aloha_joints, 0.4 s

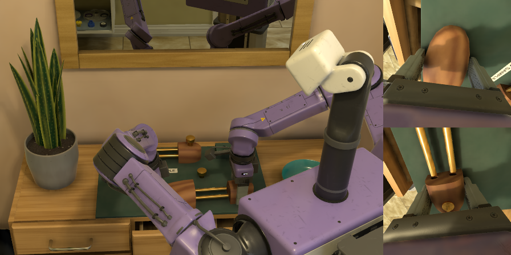R joints 108 32 56 105 78 75 -19, 468 -113 24, 0 0 -100, 91 -42 0, 62. L joints 110 16 41 75 -20 -64 -67, 560 90 25, -11 -24 -97, 91 -41 0, 85. Torso joints 721. Base. Camera -552 724 1173, 68 -45 -58, -53 -85 3
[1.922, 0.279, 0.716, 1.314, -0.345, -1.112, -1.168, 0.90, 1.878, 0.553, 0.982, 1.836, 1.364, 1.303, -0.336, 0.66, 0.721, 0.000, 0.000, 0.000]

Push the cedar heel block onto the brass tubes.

[1.921, 0.278, 0.716, 1.312, -0.343, -1.115, -1.167, 0.80, 1.866, 0.512, 0.998, 1.797, 1.376, 1.309, -0.336, 0.56, 0.721, 0.000, 0.000, 0.000]
